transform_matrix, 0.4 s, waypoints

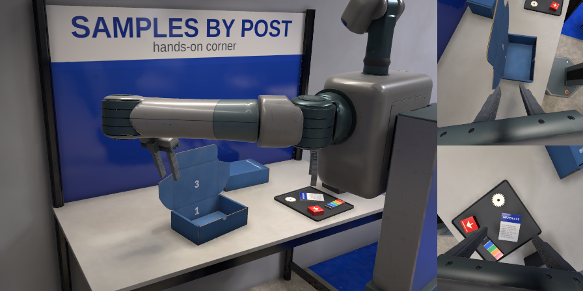R 516 -456 905, 0 0 -100, 63 -77 0, 122. L 635 232 1049, 5 -32 -95, -96 -27 4, 50. Base. Camera -475 1025 1589, 70 -65 -30, -67 -74 3
right matrix: 0.774 0.634 0.004 0.516 0.634 -0.774 0.000 -0.456 0.003 0.003 -1.000 0.905; gripper: 0.122
left matrix: 0.273 -0.961 0.051 0.635 -0.906 -0.274 -0.322 0.232 0.324 0.042 -0.945 1.049; gripper: 0.050
base: 0.000 0.000 0.000

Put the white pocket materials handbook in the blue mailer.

right matrix: 0.774 0.633 0.003 0.516 0.633 -0.774 0.001 -0.456 0.003 0.001 -1.000 0.906
left matrix: -0.002 -1.000 0.016 0.689 -0.925 -0.004 -0.379 0.256 0.379 -0.015 -0.925 1.051
